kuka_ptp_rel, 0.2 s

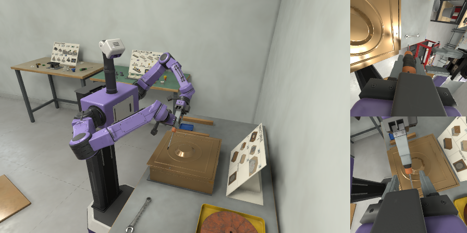R joints 102 51 100 105 -30 -80 -12, 471 -54 345, 0 71 -71, 100 0 0, 55. L joints 148 33 40 108 11 -50 33, 470 22 314, 3 -71 -70, 0 -70 72, 30. Torso joints 741. Base. Camera 900 -983 941, -35 81 -47, 91 42 3

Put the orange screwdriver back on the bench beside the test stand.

R: PTP_REL {A1 -0.16, A2 -0.28, A3 -0.14, A4 0.14, A5 -0.47, A6 0.50, A7 0.02}
L: GRIP(0.0)
